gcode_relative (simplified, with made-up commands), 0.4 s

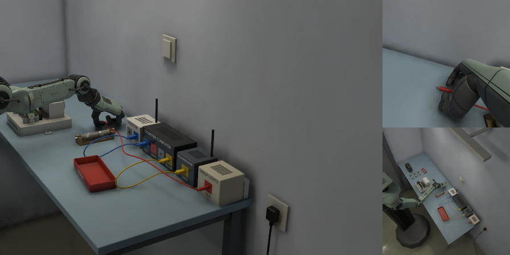R -15 699 -1, -29 16 -94, 39 92 3, 10, tips 22 36 128, 24 77 131, 8 52 90, -13 48 80. Base. Camera 1533 -471 747, -64 68 -36, 72 69 4

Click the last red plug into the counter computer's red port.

G91 G1 X0.0 Y0.0 Z0.0 A0.0 B0.0 C0.0 S2.1
M100 (thumb) 0.0 6.0 0.0
M100 (index) 1.2 -7.0 0.1
